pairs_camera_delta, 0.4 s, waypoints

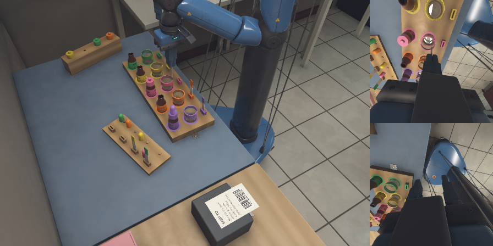R -85 -437 1196, 0 63 77, 61 -62 51, 46. L -47 -206 1005, -3 64 77, 86 -38 35, 1. Base. Camera 792, 0 -63 -77

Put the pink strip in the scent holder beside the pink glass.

R: position x=+0 y=+0 z=+0 | L: position x=+25 y=-2 z=+36 rotation rx=+0.4 ry=+2.3 rz=+0.3 grip=-1 | base forward=+0 left=+0 turn_left=+0.0
